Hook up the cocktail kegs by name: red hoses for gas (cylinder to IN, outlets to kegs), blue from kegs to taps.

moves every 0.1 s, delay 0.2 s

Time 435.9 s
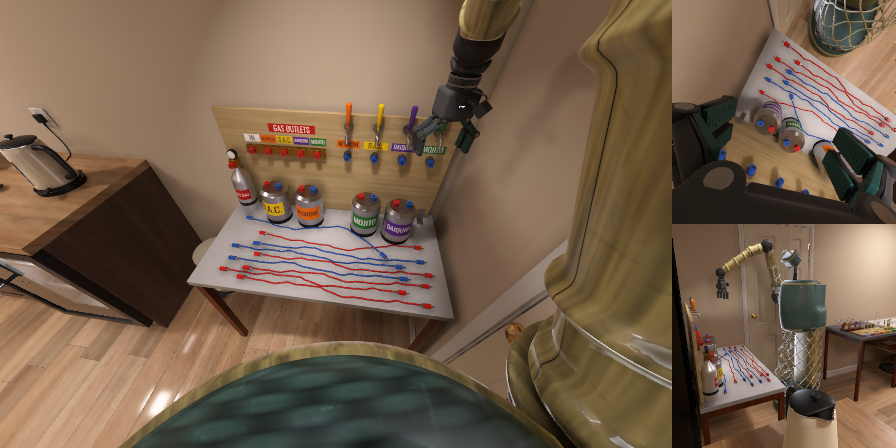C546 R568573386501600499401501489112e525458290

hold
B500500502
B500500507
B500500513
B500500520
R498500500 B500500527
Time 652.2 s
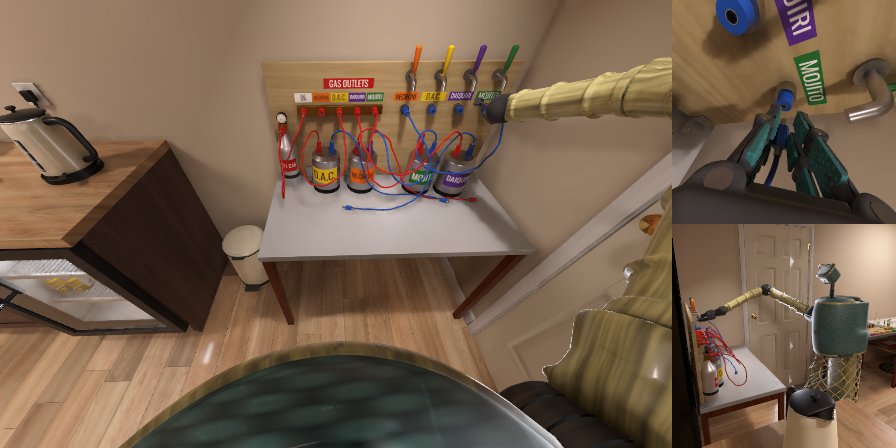C546 R654584484544533583558418502019e637520324

hold
hold
R498498499
hold
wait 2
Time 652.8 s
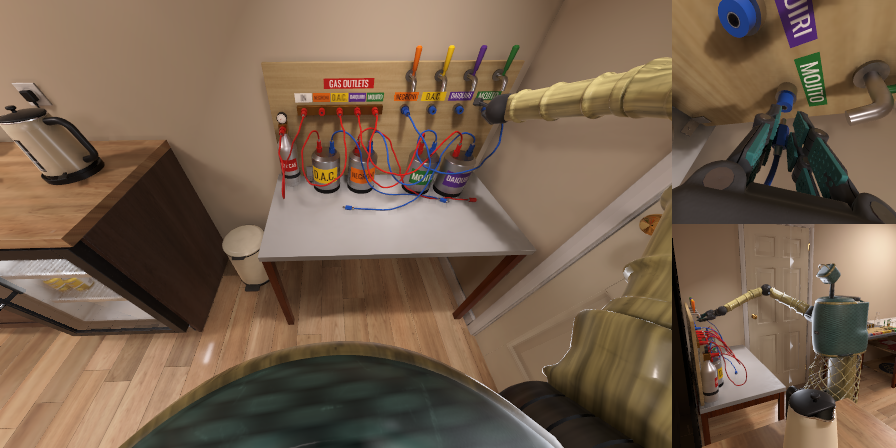C546 R654584484544533584558418502019e637520324

R498500506
R497501511501501500500
R496502510
R498500507
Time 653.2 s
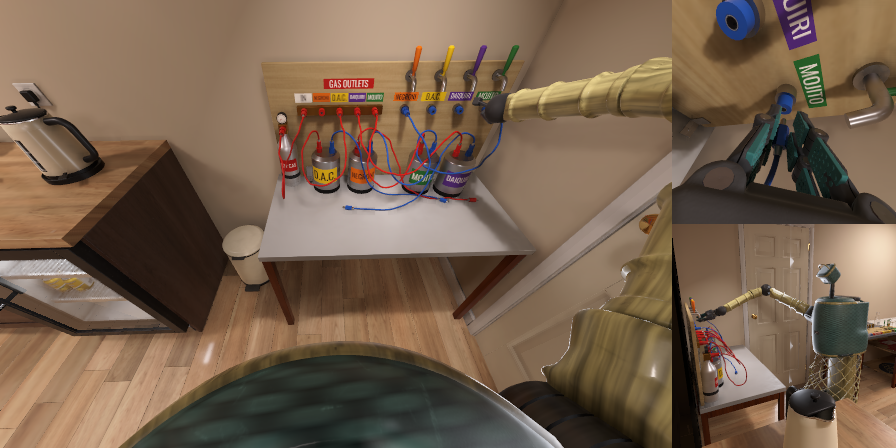C546 R653584486544533583558419501019e635521326

R500499505
R499499506
R498499507
R497499508500499500500
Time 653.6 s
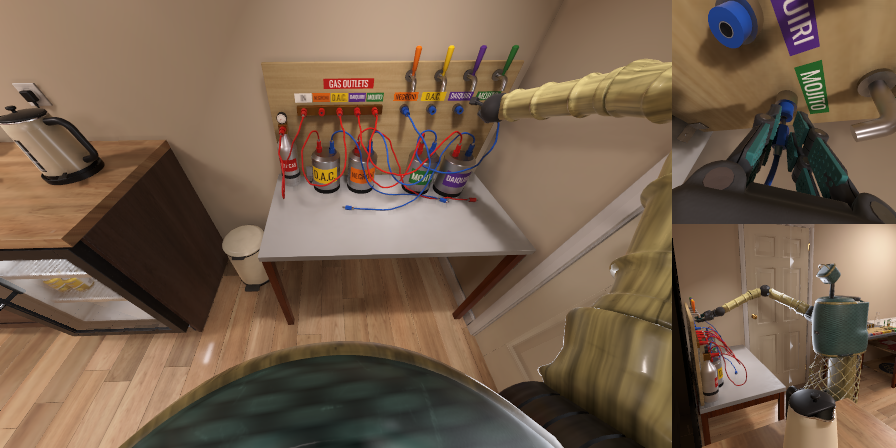C546 R653585489544533583558419501019e632522329

R498500506
hold
hold
R498501509
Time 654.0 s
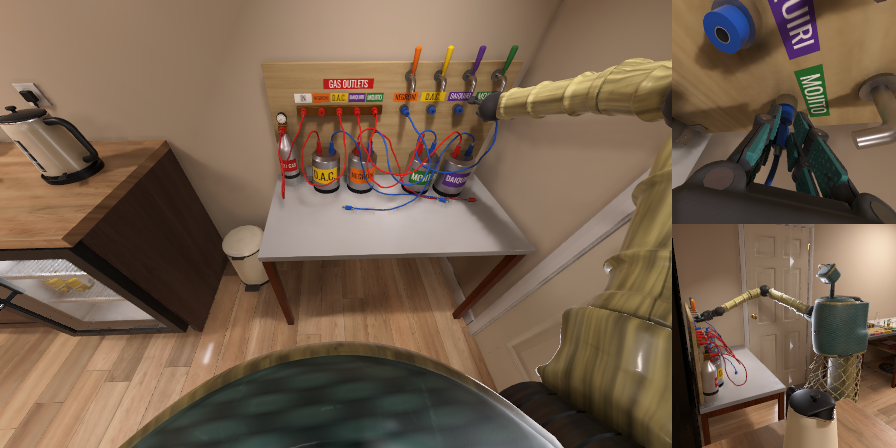C546 R652584491545533583558419501019e631522331

R496502515501498500500
R494504516
R494504518
R494504518501496500500
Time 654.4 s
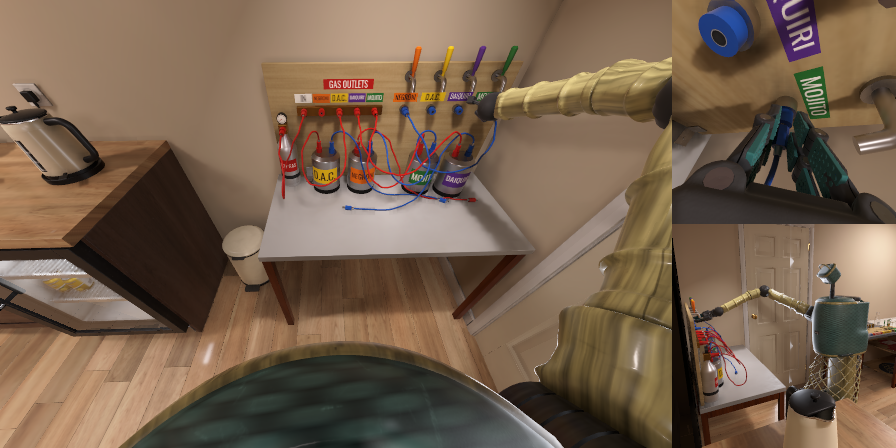C546 R652585493546533583558418500019e629523334

hold
R495502509
R497500505501497501500
R498499502
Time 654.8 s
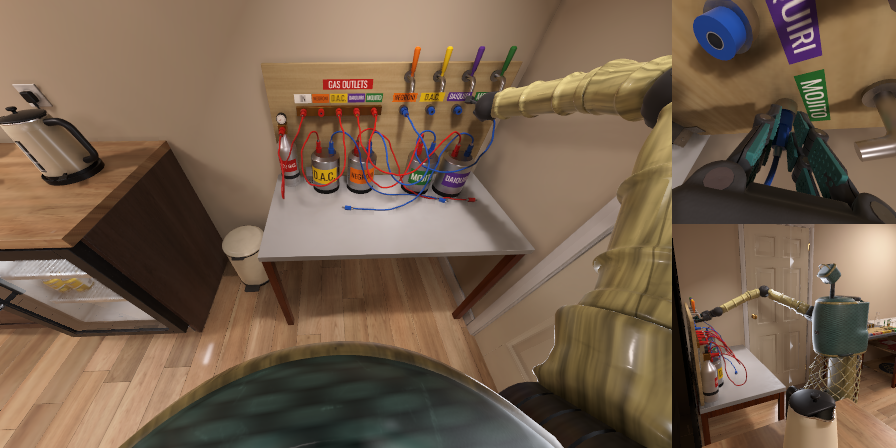C546 R652585494546533582557418501019e627524335

R498498499501498500500
R499498499
hold
R499498499
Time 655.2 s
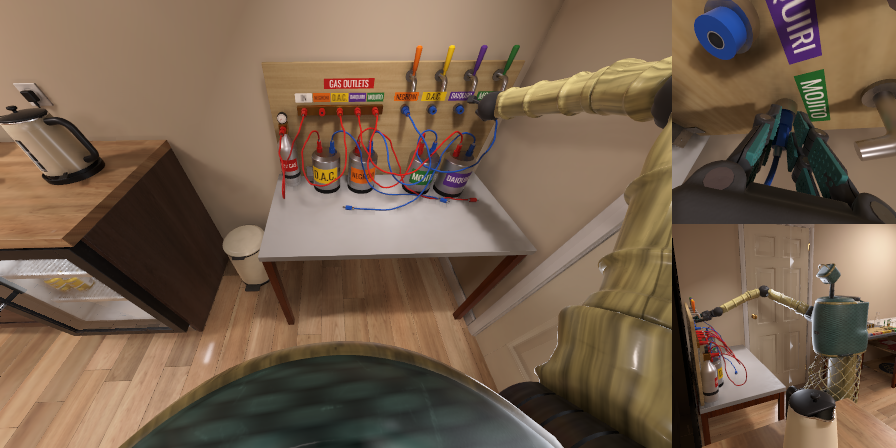C546 R653585492546533583557418501019e629523332

hold
R499498499501500500515
R499498499501500500500
hold
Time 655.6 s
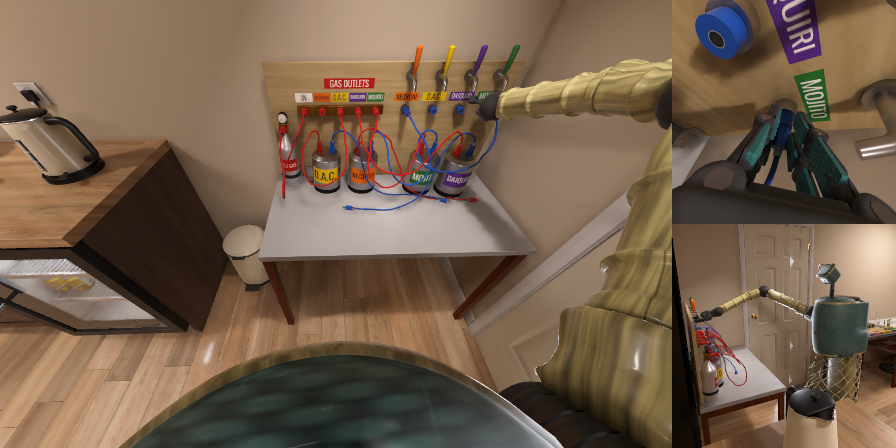C546 R653585492545532583558418501022e630523331

hold
R498498498
R492495492
R486491483500499500500
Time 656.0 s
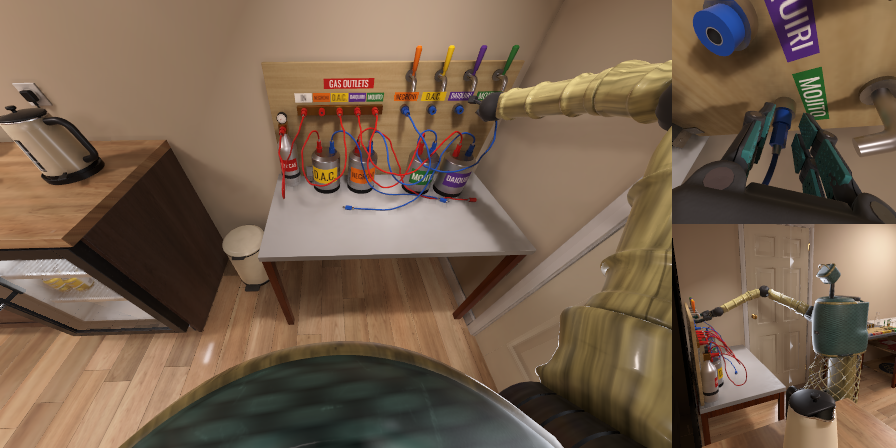C546 R653584492545532584558418500034e631523331

R478490471499497501500
R472491463499495503500
R467495459500493504500
R463500459499491504500
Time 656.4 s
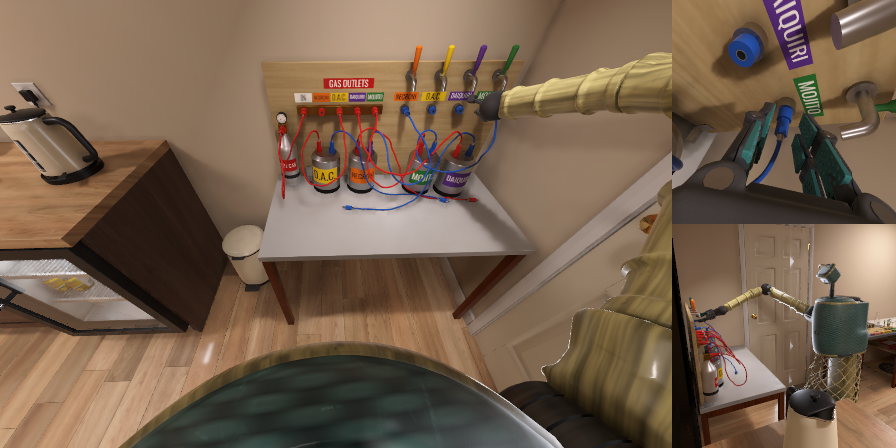C546 R644581481541533585559419503034e638517321

R462502460498490504500
R461502461498490505500
R460502459498490506500
R461502459497490505500
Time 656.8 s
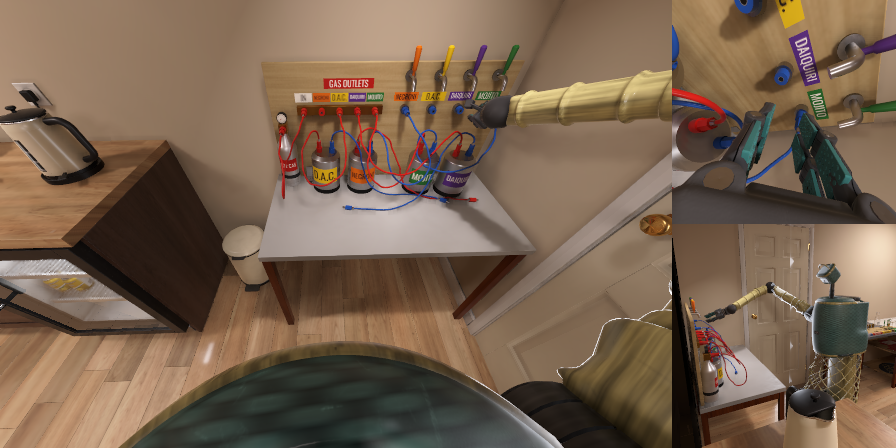C546 R631581465528536589562423511034e646515309

R460503460496489505500
R459503461495489506500
R458506462494490507500
R457508465493490507500
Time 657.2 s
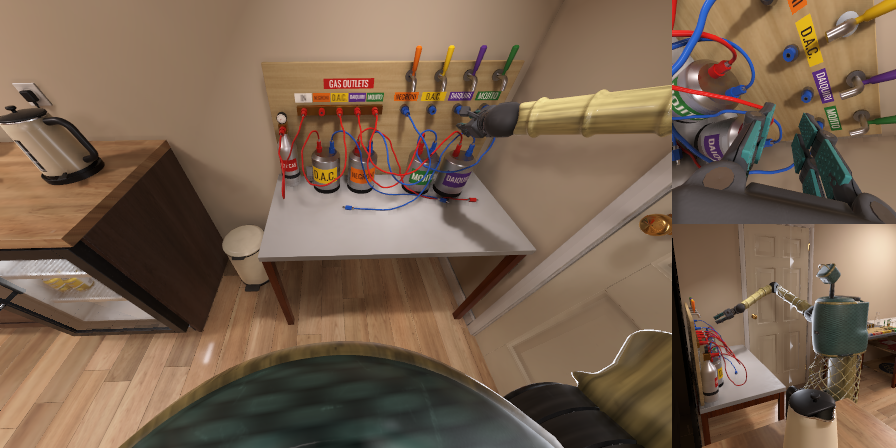C546 R612582445510543590566430526034e656515293

R454513469492489507500
R453517472492489507500
R453521477491489508500
R453525481491488508500
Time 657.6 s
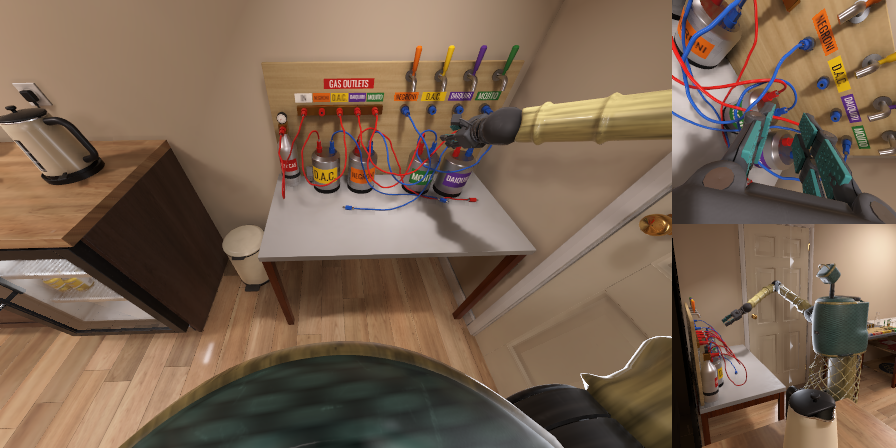C546 R593588431492552585568440543034e657511288

R453529485491488508500
R453532488490488509500
R454533490490488509500
R454534490491487508500
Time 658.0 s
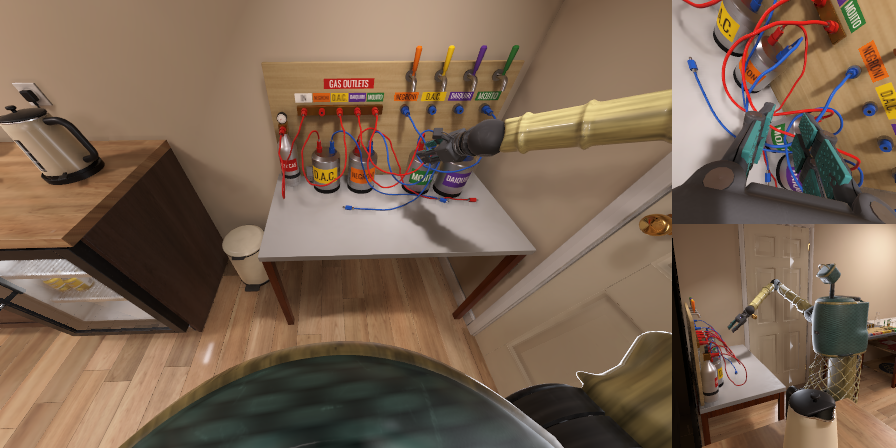C546 R575598425474559576566453559034e653508292

R455534490492487508500
R456535490492487509500
R458537491492486508500
R458538491493486508500
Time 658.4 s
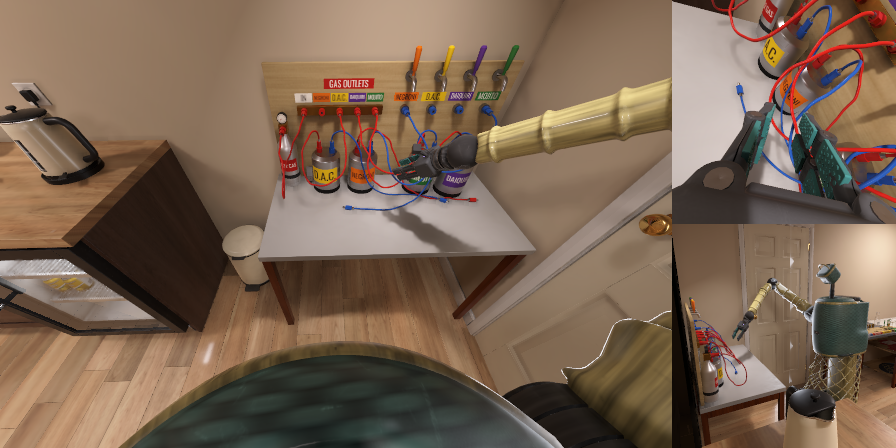C546 R556612420454564561558470575034e643506305

R457538491493486508500
R459538492493485507503
R459538498494485507500
R459538505495485506512
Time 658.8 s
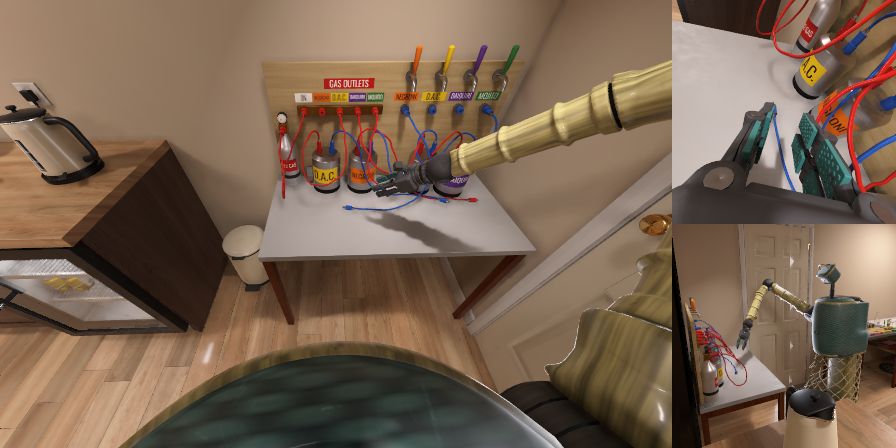C546 R536631416434563540541486590034e626509326

R463536516495486506500
R467532527495488505509
R473525533497491504500
R479517534498493503503
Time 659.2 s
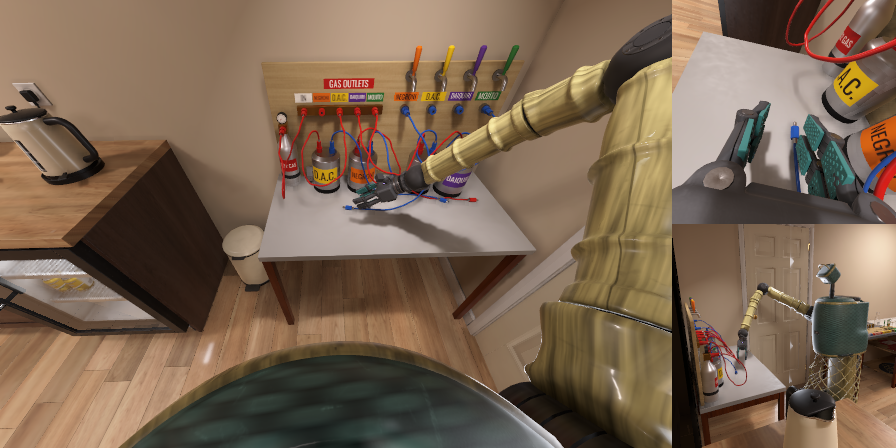C546 R520646422422560520523497597057e606519345

R488510527499496502500
R492506519499498501500
R496502509500499501500
R499500503
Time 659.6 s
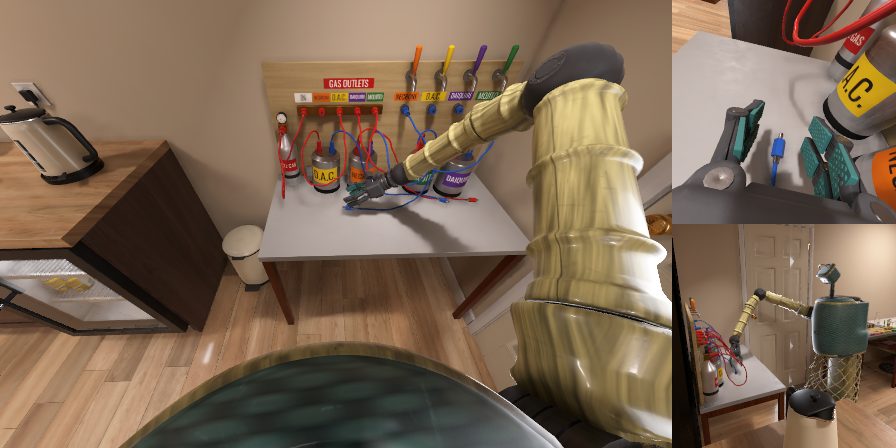C546 R514652433419558512515500599060e595527354

hold
hold
hold
hold
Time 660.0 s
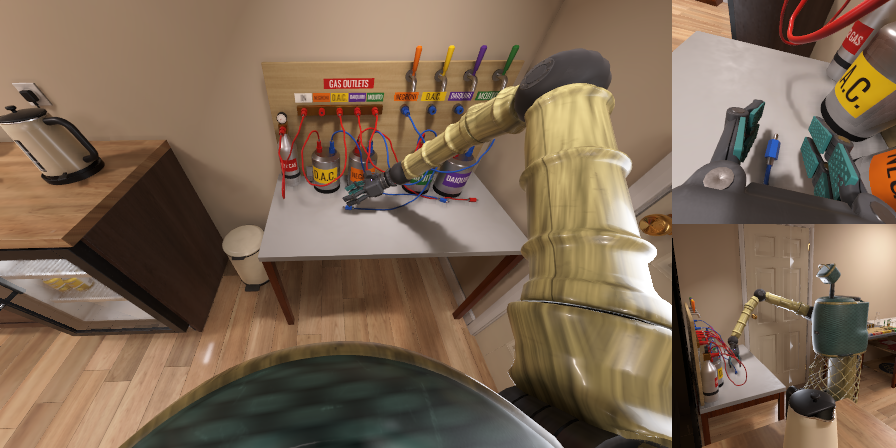C546 R513652435419557512515500599060e593529355

hold
R501500500
hold
hold
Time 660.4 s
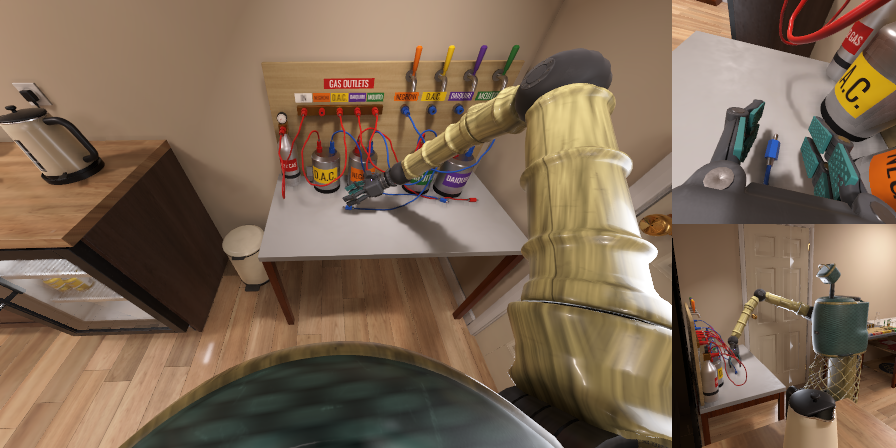C546 R513652435419557512515500599060e593529355

hold
R500509499500500499470
R500518498500499499500
R500522498
R500519499
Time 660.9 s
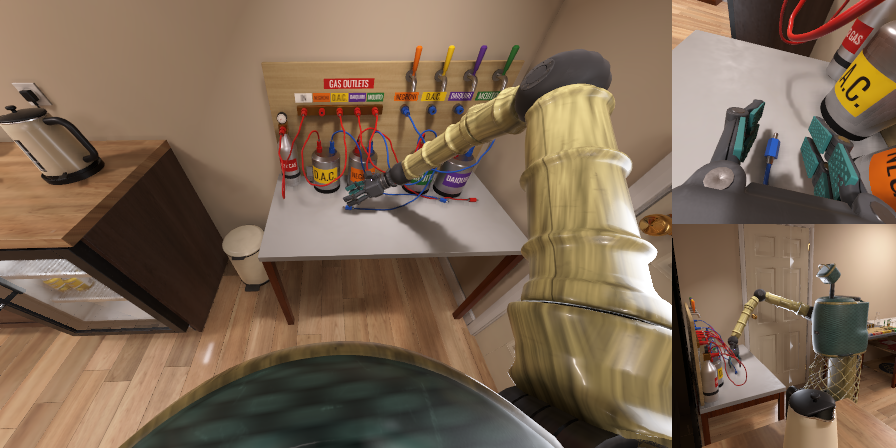C546 R514653435419557512515500599060e593530356

R500515499
R500512499
R500508499
hold
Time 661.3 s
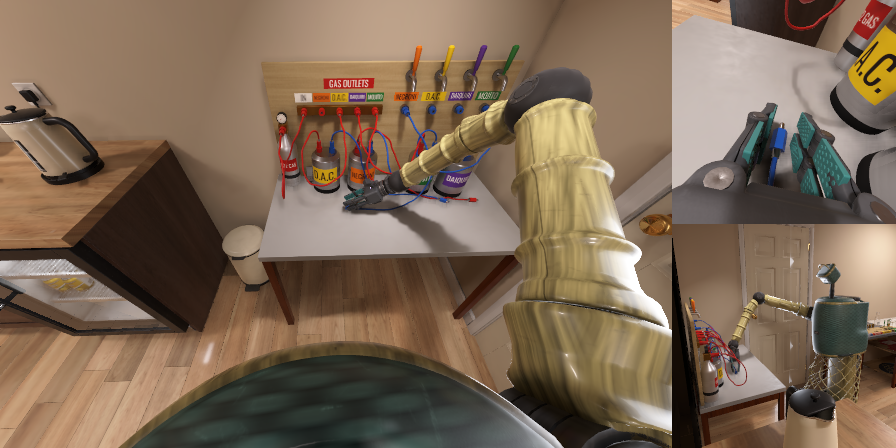C546 R514662434419558511514500599030e593536358

hold
R500500500500500500470
hold
hold
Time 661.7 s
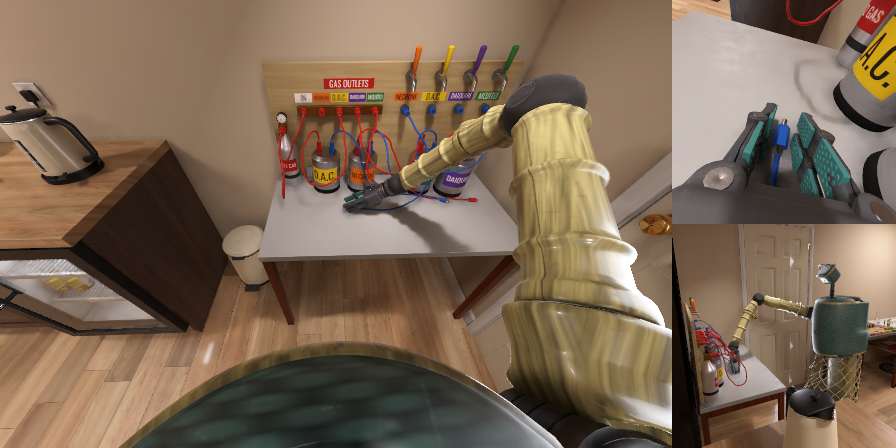C546 R514664434419558511514500599030e594538358

hold
R499498500
R499489499
R501478497
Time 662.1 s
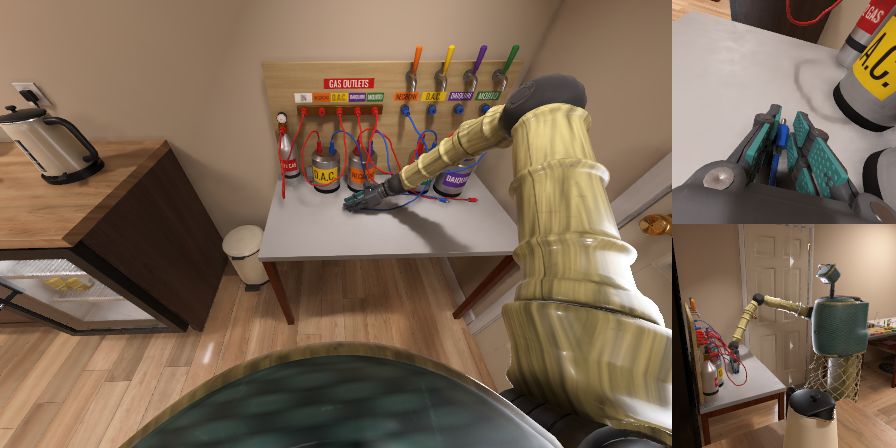C546 R514664434419557511514500599019e594538358

R506468488502502498500
R511464478503504497500
R518467467505506497500
R523473462507508496500
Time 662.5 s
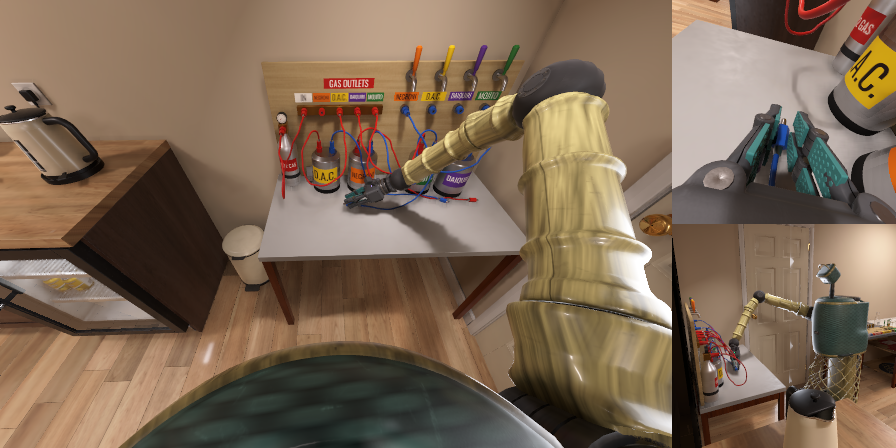C546 R516654430420559514516498599019e600526351

R528472466508510495500
R532467474509511493500
R534463486509512492500
R536461496510513492500
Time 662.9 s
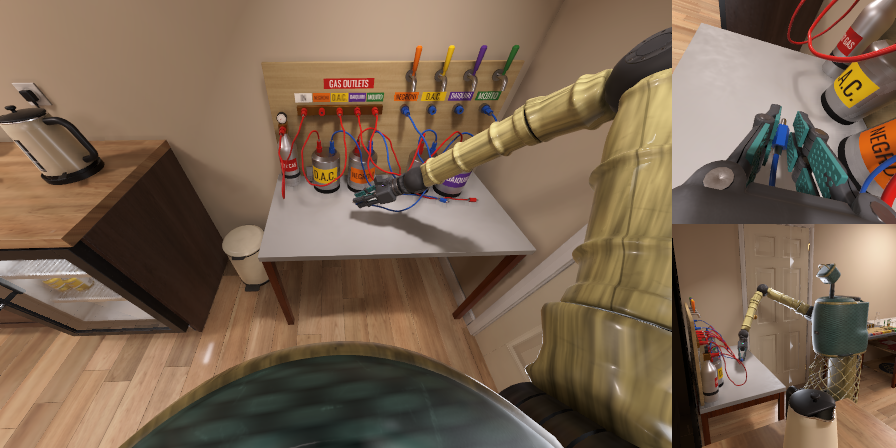C546 R525642418426561529527487595019e618519338

R537461504510513493500
R538462508510514493500
R538462511510514492500
R538462513510514491500
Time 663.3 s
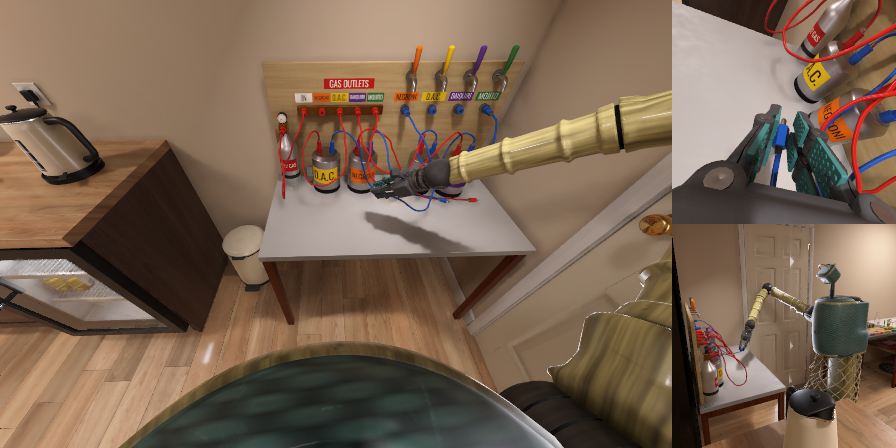C546 R542624415443562554544468584019e648521312

R538461514510513492500
R538461515510513492500
R539463516509513492500
R539464518509514491500
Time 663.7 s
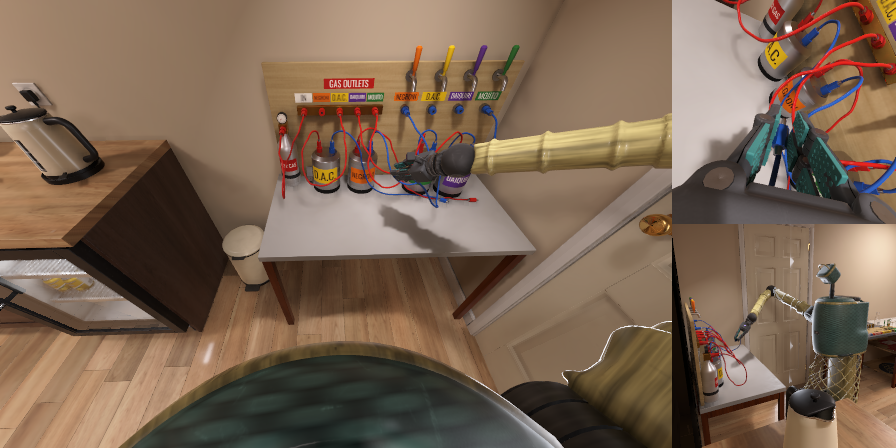C546 R557610420460559570553452570019e657525302

R540466520509514491500
R540469523508514492500
R541473527507513493500
R541478530507513493500
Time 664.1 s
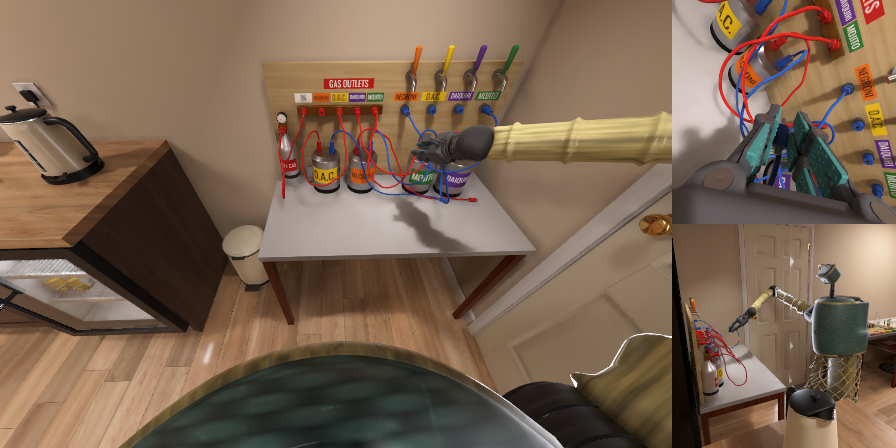C546 R574594427482552583558437552019e661525295

R540482533507514494500
R539486536506514494500
R538489539505513495500
R538493541504513495500e484497525
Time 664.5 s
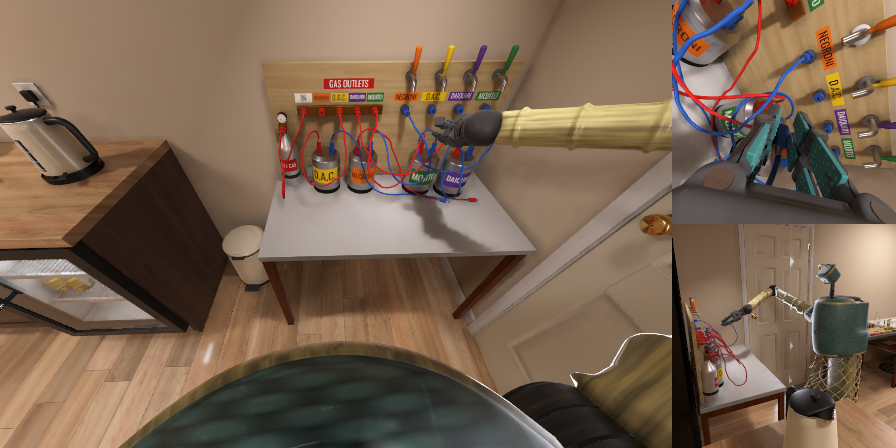C546 R592584440504544590560427533019e659523296

R537495540503513496500
R537496541503513497500
R535497541503512497500
R532498541502512497500
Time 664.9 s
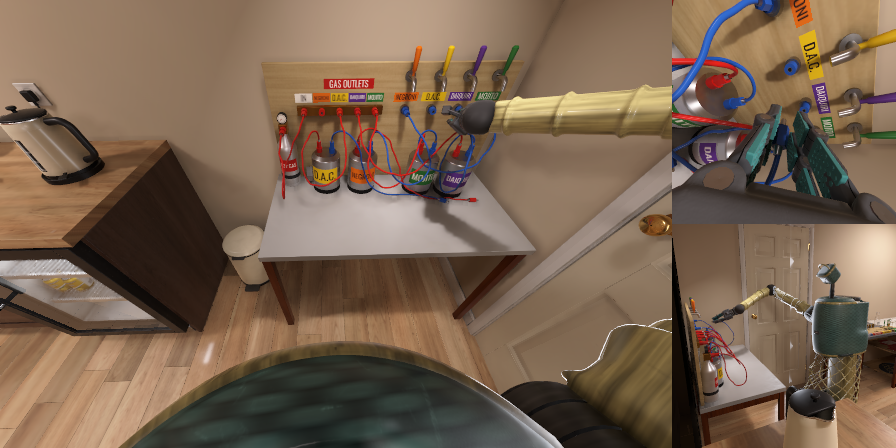C546 R609581456524538589560422517019e652522306

R524503541501510497500
R514509538501507498500
R506511529501504499500
R501509520
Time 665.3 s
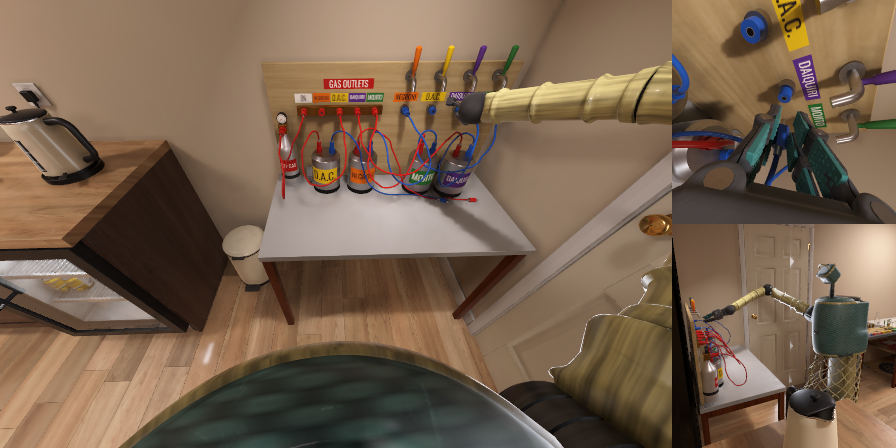C546 R623581474540535585559419505019e641521319

R498504510
R498501504
hold
hold
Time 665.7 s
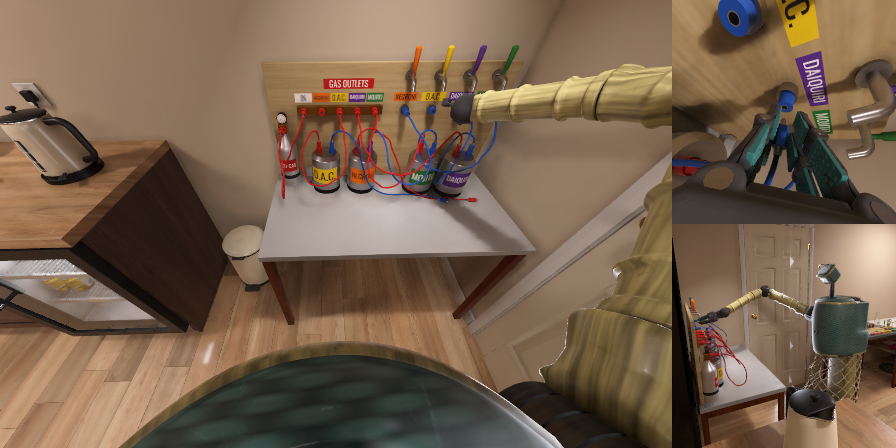C546 R625584483544534583558419502019e635523327

hold
hold
R498499499
hold
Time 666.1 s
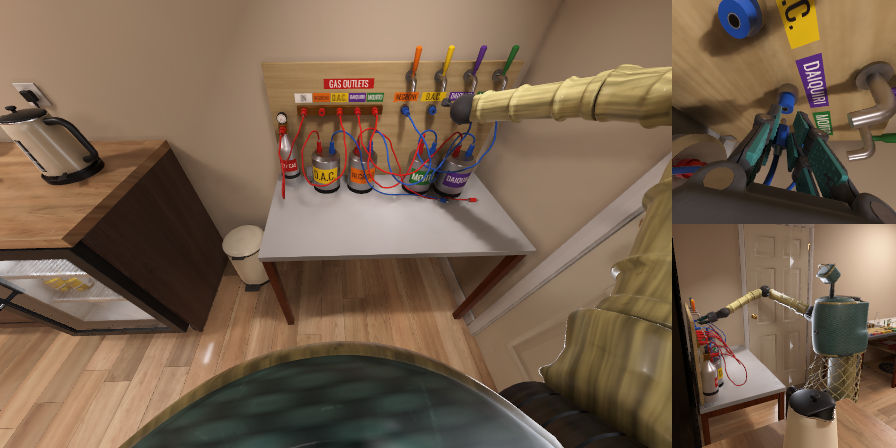C546 R625584483543534584558419503019e635524328

hold
hold
hold
hold
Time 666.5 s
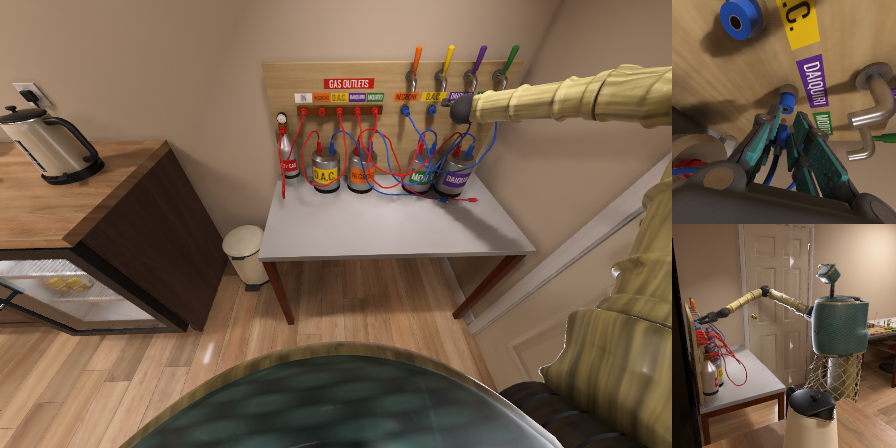C546 R625584483543534584558419503019e635524328

hold
R499499501
R498500505
R497500510501500500500
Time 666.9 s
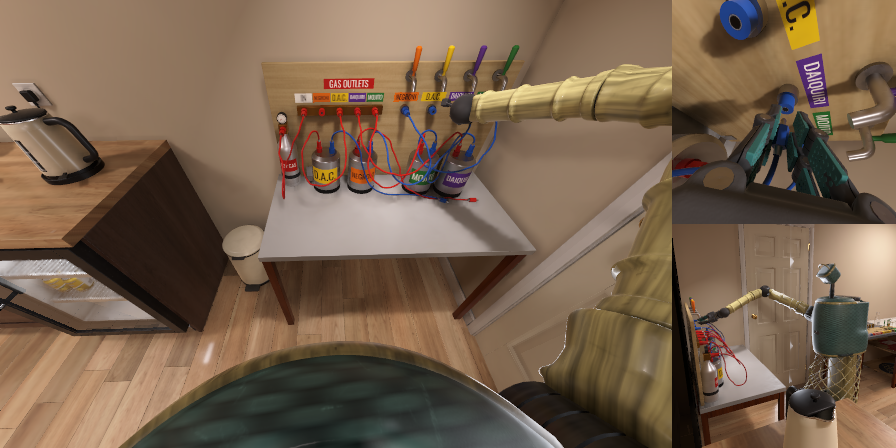C546 R625584483543534584558419503019e635524328

R497500510
R498499508
R499499508
R498499509
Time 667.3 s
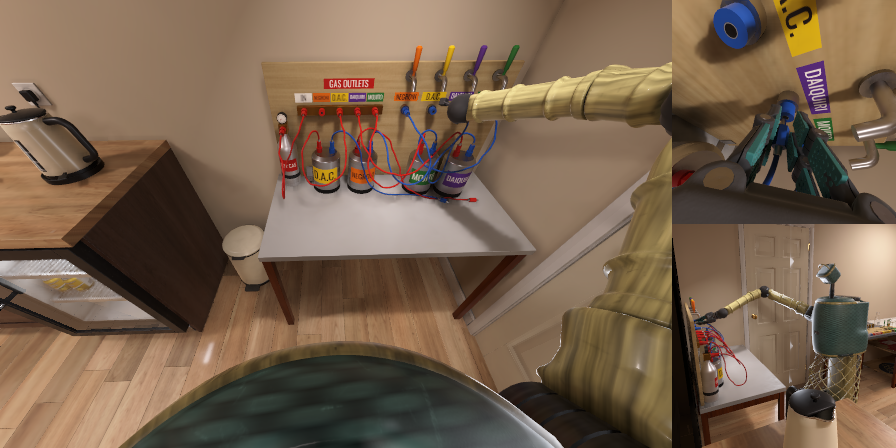C546 R624585487543533584558419502019e632524330

R498501506
hold
R499501504
hold
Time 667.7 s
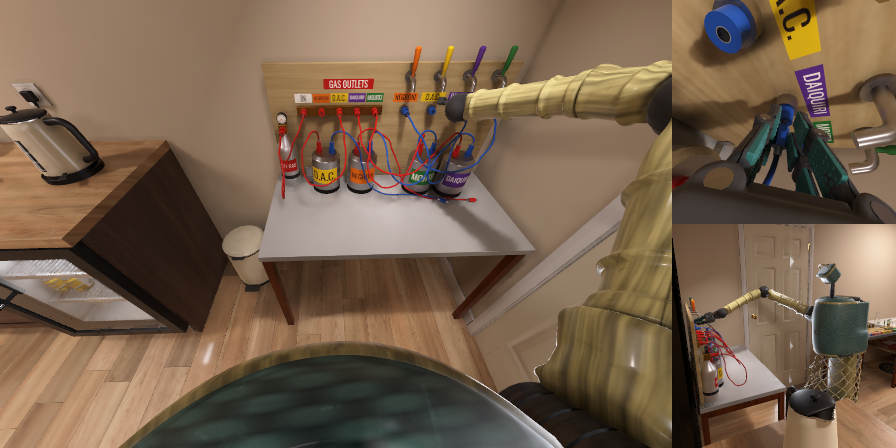C546 R624585490544533583558418501019e630525333

hold
R498502510
R497502515500497500500
R496503516
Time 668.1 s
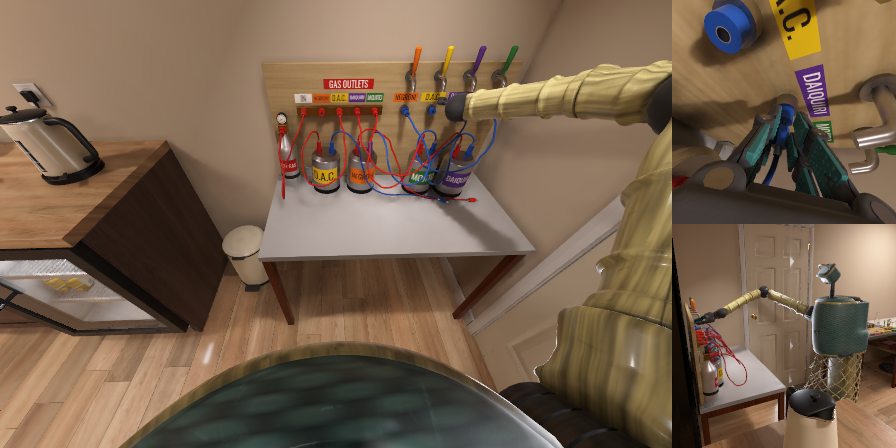C546 R624585491545533583558418501019e629525334

R496504518
hold
R495504513
R496502509
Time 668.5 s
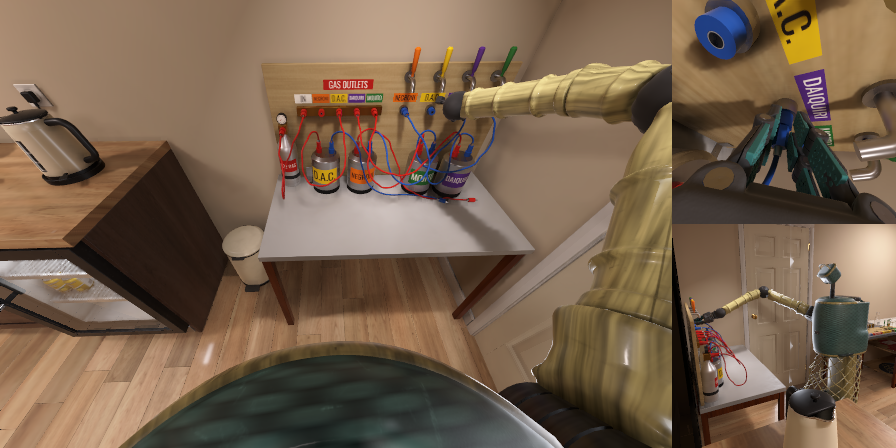C546 R623585493545534582558418502019e627525336

R497501505502497501500
R498500501
R498499499502498500500
R499498499
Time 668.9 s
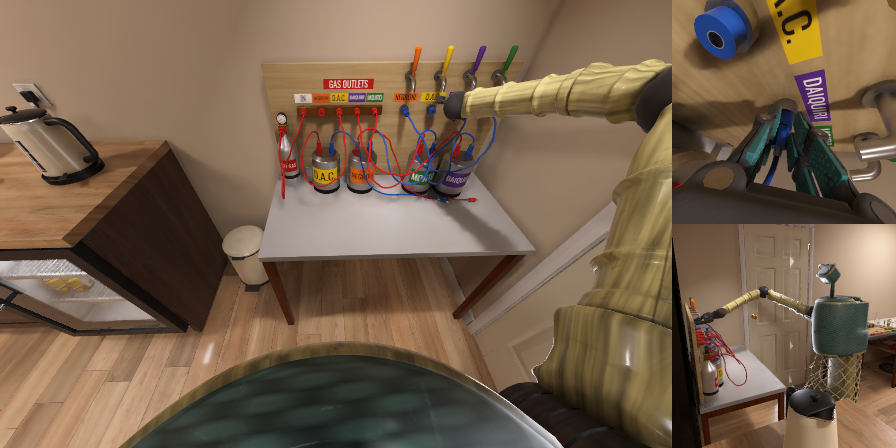C546 R624585492545533583558418502019e627525335

hold
R499498499
hold
R499498499500500501515
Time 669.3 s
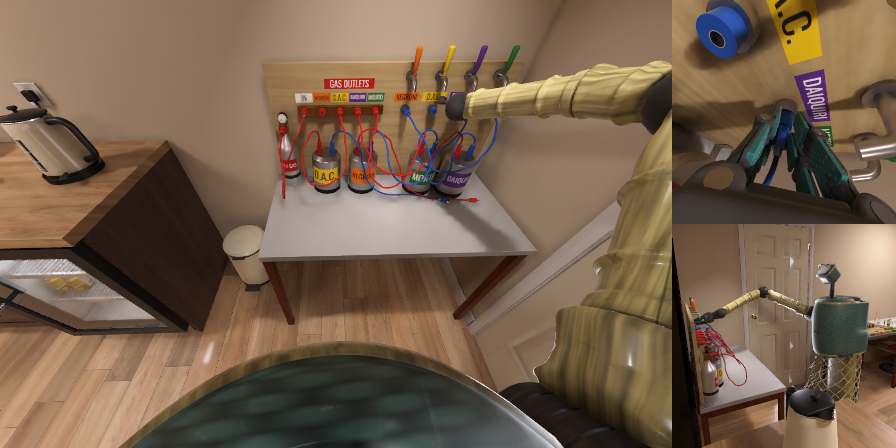C546 R624585491544533584557418502019e629525334

hold
hold
hold
R497499499
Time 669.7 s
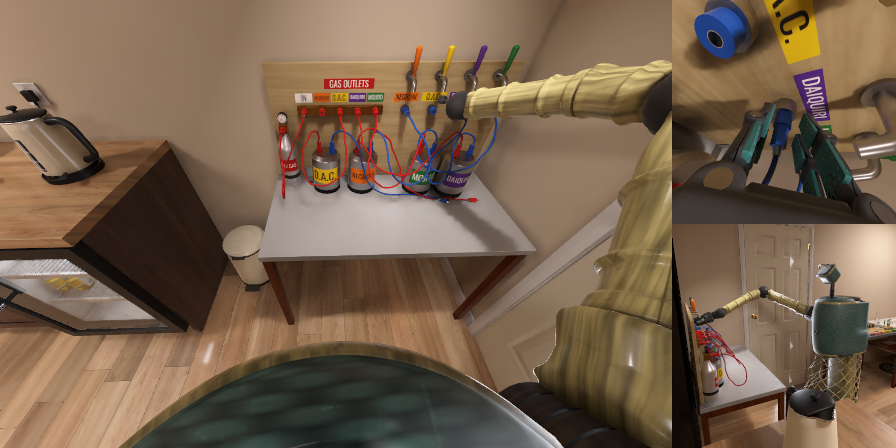C546 R624584491544533583558419502034e629525334

R492496492
R488491482
R491488469502503502500
R496489459503506504500
